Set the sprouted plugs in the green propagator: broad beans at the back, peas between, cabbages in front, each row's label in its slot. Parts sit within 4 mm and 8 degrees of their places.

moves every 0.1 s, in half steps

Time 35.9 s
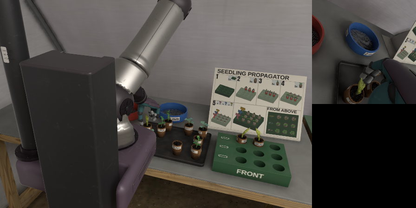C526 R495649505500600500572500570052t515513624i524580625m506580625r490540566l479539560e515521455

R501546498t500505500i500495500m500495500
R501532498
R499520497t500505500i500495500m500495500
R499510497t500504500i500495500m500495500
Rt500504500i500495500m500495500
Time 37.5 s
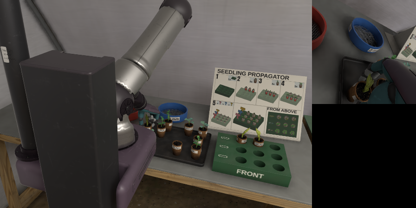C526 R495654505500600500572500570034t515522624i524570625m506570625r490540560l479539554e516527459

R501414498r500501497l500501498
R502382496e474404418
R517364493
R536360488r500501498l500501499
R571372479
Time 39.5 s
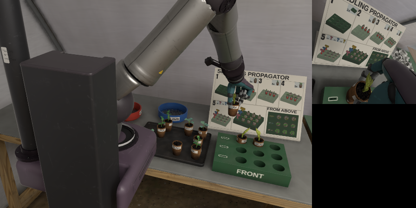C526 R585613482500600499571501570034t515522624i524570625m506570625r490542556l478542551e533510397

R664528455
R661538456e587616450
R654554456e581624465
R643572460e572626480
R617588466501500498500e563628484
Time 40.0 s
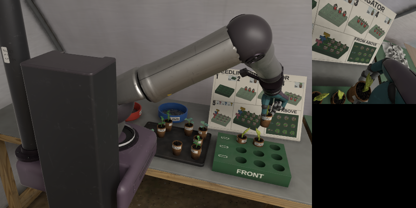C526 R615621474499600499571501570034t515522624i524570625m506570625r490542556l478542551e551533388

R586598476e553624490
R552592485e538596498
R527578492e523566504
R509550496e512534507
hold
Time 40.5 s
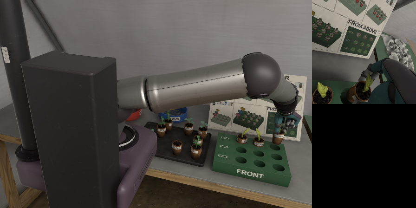C526 R627638471500600500571500571034t515522624i524570625m506570625r490542556l478542551e558550387

hold
hold
hold
R498498499
R498500499
R497508501
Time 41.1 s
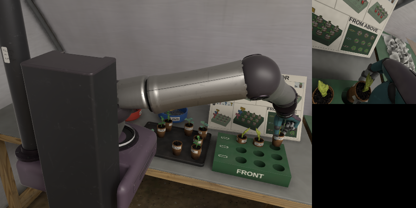C526 R627639471500600500571500571034t515522624i524570625m506570625r490542556l478542551e558551387

R497520501
R496532500
R496538500
R496540500
R497538501
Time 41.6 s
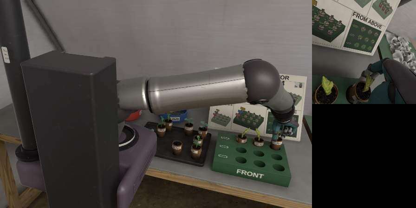C526 R627646471500600500571500571033t515522624i524570625m506570625r490542556l478542551e559554388

R497532501
R498524499
R498516499
Rt501510498i500494499m500495499
Rt500504500i500498500m500498500
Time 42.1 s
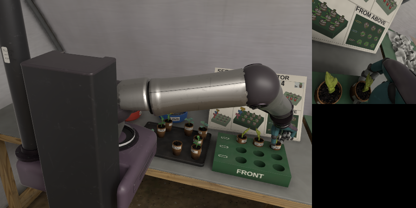C526 R627650471500600500571500571034t515522624i524570625m506571625r490542556l478542551e560557389

R496496498t500499500i500501500m500501500
Rt500497500i499503500m500503500
Rt500495500i500505500m500505500
Rt500492500i500510500m500509500r500500503l501498504
Rt500494500i500507500m500507500r500499504l500499503
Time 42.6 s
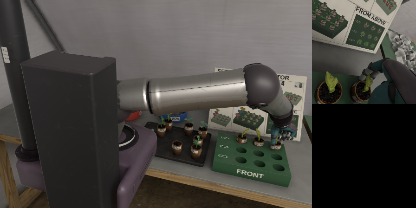C526 R627650471500600500571500571049t515515624i524578626m506578626r490542558l478541553e560556389

Rt500497500r500498507l501498506
Rr500499504l500499503
Rr500500504l500500503
Rr500500502l500500502
R496498500r500500502
Rr500500502
Rr500500502l501500501
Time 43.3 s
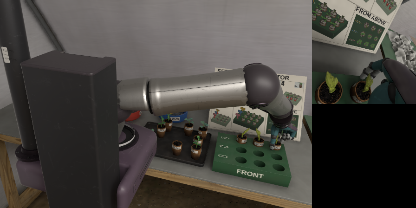C526 R627650471500600500571500571053t514513624i524580626m506581626r490541565l478539558e560556389

Rr500499501
hold
Rl500500501
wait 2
R498470499
R496440500
R486402504e482438488
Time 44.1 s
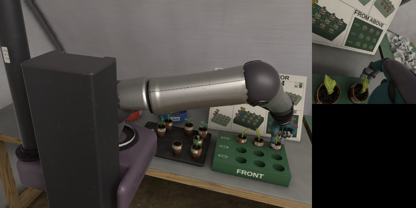C526 R627645471500600500571500570053t514513624i524580626m506581626r490540566l479539560e559555388

R469376510500502500500e473414492
R440368522500506500500e460388503
R410374535500508500500e446372516
R379394546500510500500e435362535
R358416555499512502500e426364553
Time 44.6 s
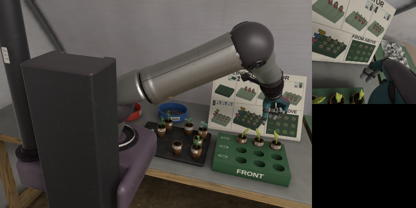C526 R616624476501600500573499568053t514513624i524580626m506581626r490540566l479539560e551534389

R347440560499514502500
R341456561499516502500
R337472561500518500500
R334480562500518500500
R333490564500518500500
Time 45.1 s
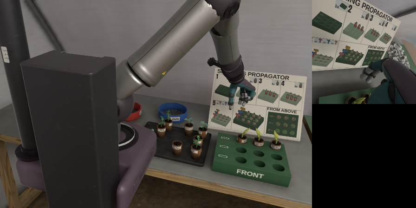C526 R583616489501600500580500559053t514513624i524580626m506581626r490540566l479539560e535512405

R333498564500518500500
R335508565500520500500
R335516565502518501500
R336524563502518501500
R338530562500516500500
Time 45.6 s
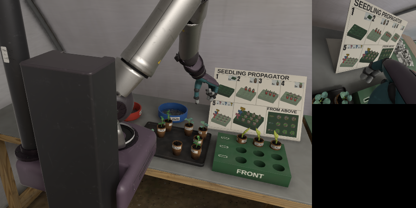C526 R552618502500600500587500549053t514513624i524580626m506581626r490540566l479539560e523505421

R339540560500514500500
R345548559500514500500e483538602
R359558553500512500500
R379564546
R411566533500506500500
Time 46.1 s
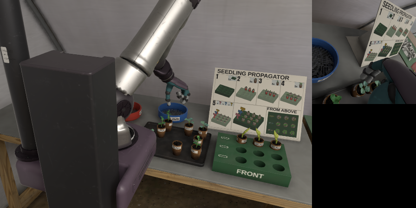C526 R525628513500600500591500542053t514513624i524580626m506581626r490540566l479539560e520511439

R441560520
R469542510
R485524503
hold
hold
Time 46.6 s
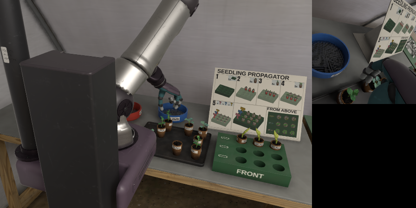C526 R519635516500600500591500541053t514513624i524580626m506581626r490540566l479539560e519517448

hold
hold
hold
hold
R504500497
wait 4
R499514497
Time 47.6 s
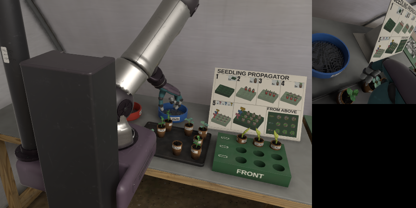C526 R519635516500600500591500541053t514513624i524580626m506581626r490540566l479539560e519517448

R502532496
R502552496
R502566496
R499572497
R499570497
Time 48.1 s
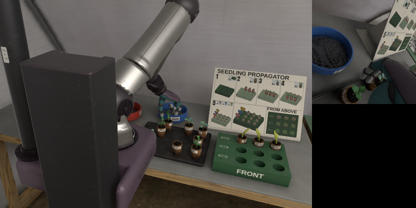C526 R520643515500600500591500541053t514513624i524580626m506581626r490540566l479539560e521523453

R499560497
R499546497t501505500i500495500m500495500
R499532497
R501520498t500505500i500495500m500495500
Rt500504500i500494500m500495500
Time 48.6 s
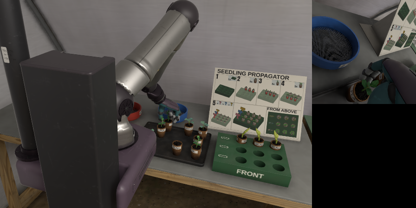C526 R519654515500600500591500541043t515517624i524576626m506576625r490540566l479539560e522530458

Rt500504500i500494500m500495500
Rt500504500i500494500m500495500
Rt500504500i500494500m500495500
Rt500499500i500499500m500495500
Rt500503499i500497499m500499499
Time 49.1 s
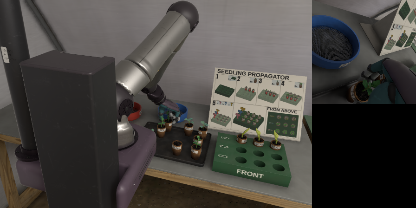C526 R520654515500600500591500541035t515519625i524570626m506569626r490540566l479539560e522530458

Rt501509498i499495498m500498498r500500499l500500499
Rt501516497i499493498m500496498r500500497l500500497
Rt501512498i499494499m500496499l501500497
Rr500500497
R498496499i499493499m500495499r500500497l501501498
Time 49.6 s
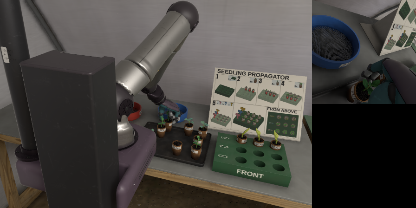C526 R520654515500600500591500541034t515521624i524570626m506570625r490540563l479539557e522530458

R498476499t501511498l500500498e504488489
R501450498t501512498r500500497l500500498
R509414491r500500497l500500498
R521384482l500501498
R547372464
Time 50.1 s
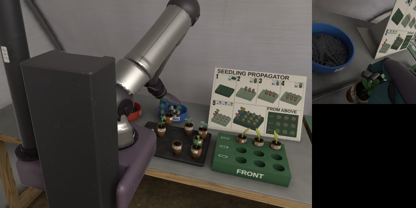C526 R521644515500600500591499541033t515521624i524569626m506569625r491540559l479540554e521523452

R573372446i499493498r499501498l500501498
R599392427m500495498
R618414414e501430373
R631440406r500502499l500501499
R639460400t502513498
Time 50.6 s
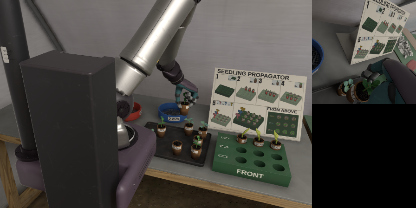C526 R538624502500600500591500541033t515521624i524569625m506569625r490541557l478541552e520507429

R641478397
R643490396t502515497i499492498m500495498r500501499
R644504394m500494498
R644516394e536510438
R639532396t501515497e549522445
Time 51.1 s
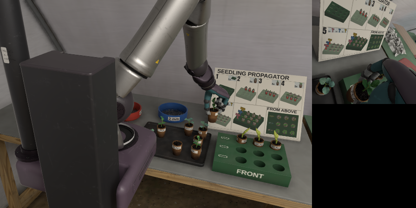C526 R566623483500600500591500541033t515521624i524569625m506569625r490543556l478542551e523504415

R634544400e559534450
R621556409e565544460
R601566423e568554464
R571568445e565556472
R543564464e556554476
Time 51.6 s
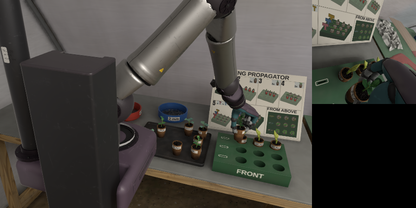C526 R588633466500600500591500541033t515521624i524569625m506569625r490543556l478542551e535512407

R520544484e540538485
Re524524490
R501508498
hold
hold
